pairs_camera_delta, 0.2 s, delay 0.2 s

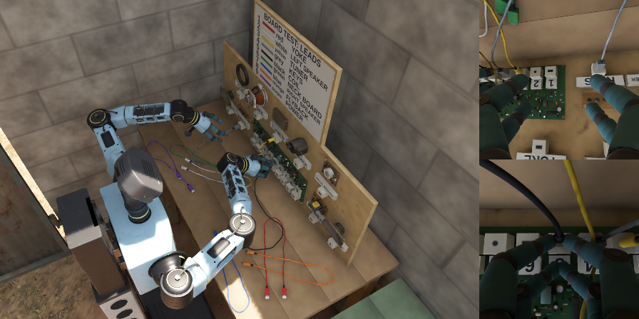R 117 30 1629, 74 6 67, -48 -66 58, 5, tips 18 -10 130, 19 11 130, -19 5 131, -19 -5 131. L -86 -124 1662, 68 30 66, -31 -71 64, 65, tips 19 40 131, 19 -41 131, -19 -41 131, -19 40 131. Base. Camera 1318, 0 -66 -75

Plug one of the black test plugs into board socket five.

R: position x=+11 y=-4 z=+3 rotation rx=+0.4 ry=+0.6 rz=+0.1 grip=-5 thumb thumb_x=+0 thumb_y=+26 thumb_z=-15 index index_x=+0 index_y=-39 index_z=-29 middle middle_x=+0 middle_y=-39 middle_z=-33 ring ring_x=+0 ring_y=+39 ring_z=-33 | L: position x=+0 y=+0 z=+0 grip=+1 thumb thumb_x=+0 thumb_y=+0 thumb_z=+0 index index_x=+0 index_y=+0 index_z=+0 middle middle_x=+0 middle_y=+0 middle_z=+0 ring ring_x=+0 ring_y=+1 ring_z=+0 | base forward=+0 left=+0 turn_left=+0.0
